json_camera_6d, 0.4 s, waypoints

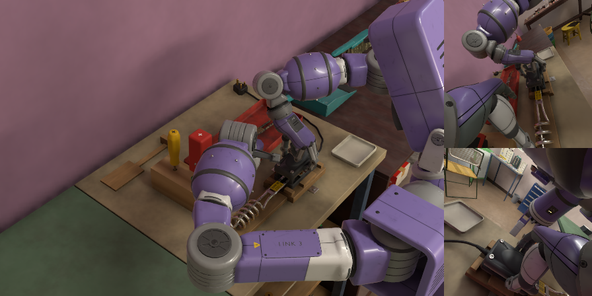R 196 30 1537, -3 76 65, 77 43 -47, 55, tips 15 9 124, 24 79 125, 7 79 125, -10 43 56. L 69 67 1406, -2 76 65, -25 62 -74, 66, tips 15 8 124, 16 -102 125, 6 -43 74, -10 -40 66. Base. Camera 1926, 2 -77 -64
{"right": {"position": [0.196, 0.030, 1.537], "rotation": [0.637, -0.483, 0.600, 0.770, 0.429, -0.473], "gripper": 0.055, "thumb": [0.015, 0.009, 0.124], "index": [0.024, 0.079, 0.125], "middle": [0.007, 0.079, 0.125], "ring": [-0.010, 0.043, 0.056]}, "left": {"position": [0.069, 0.067, 1.406], "rotation": [0.967, 0.182, -0.178, -0.253, 0.621, -0.742], "gripper": 0.066, "thumb": [0.015, 0.008, 0.124], "index": [0.016, -0.102, 0.125], "middle": [0.006, -0.043, 0.074], "ring": [-0.010, -0.040, 0.066]}, "base": [0.000, 0.000, 0.000]}

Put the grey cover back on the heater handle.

{"right": {"position": [0.198, 0.034, 1.536], "rotation": [0.637, -0.483, 0.601, 0.770, 0.428, -0.472], "gripper": 0.040, "thumb": [0.016, 0.032, 0.122], "index": [0.023, 0.067, 0.123], "middle": [0.006, 0.066, 0.122], "ring": [-0.010, 0.043, 0.056]}, "left": {"position": [0.069, 0.067, 1.406], "rotation": [0.967, 0.182, -0.178, -0.253, 0.621, -0.742], "gripper": 0.066, "thumb": [0.015, 0.008, 0.124], "index": [0.016, -0.102, 0.125], "middle": [0.006, -0.044, 0.074], "ring": [-0.010, -0.040, 0.066]}, "base": [0.000, 0.000, 0.000]}
